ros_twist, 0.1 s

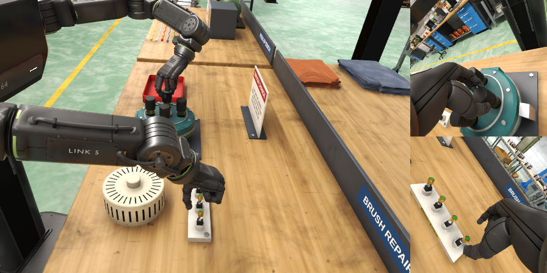R 675 -216 974, 0 0 -100, 81 58 0, 30, tips 13 10 105, 12 69 105, 5 37 62, -9 33 56, -18 33 50. L 488 157 1016, 0 -1 -100, 55 83 -1, 23, tips 13 -21 104, 20 -57 105, 5 -56 104, -9 -34 53, -18 -33 48. Base. Camera 731 -655 1435, -12 82 -56, 98 19 7

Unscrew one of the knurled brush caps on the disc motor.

right_twist: {linear: {x: 0.000, y: 0.000, z: 0.000}, angular: {x: 0.00, y: 0.00, z: 0.00}}
right_gripper: {position: 0.031}
right_thumb: {thumb_x: 0.000, thumb_y: 0.000, thumb_z: 0.000}
right_index: {index_x: 0.000, index_y: 0.000, index_z: 0.000}
right_middle: {middle_x: 0.000, middle_y: 0.000, middle_z: 0.000}
right_ring: {ring_x: 0.000, ring_y: 0.000, ring_z: 0.000}
right_little: {little_x: 0.000, little_y: 0.000, little_z: 0.000}
left_twist: {linear: {x: -0.004, y: 0.001, z: -0.002}, angular: {x: 0.04, y: 0.00, z: 0.91}}
left_gripper: {position: 0.008}
left_thumb: {thumb_x: -0.001, thumb_y: -0.009, thumb_z: -0.001}
left_index: {index_x: 0.002, index_y: 0.011, index_z: -0.001}
left_middle: {middle_x: 0.001, middle_y: 0.011, middle_z: 0.003}
left_ring: {ring_x: 0.001, ring_y: 0.000, ring_z: -0.011}
left_little: {little_x: -0.002, little_y: -0.001, little_z: -0.014}
cmd_vel: {linear: {x: 0.000, y: 0.000}, angular: {z: 0.00}}
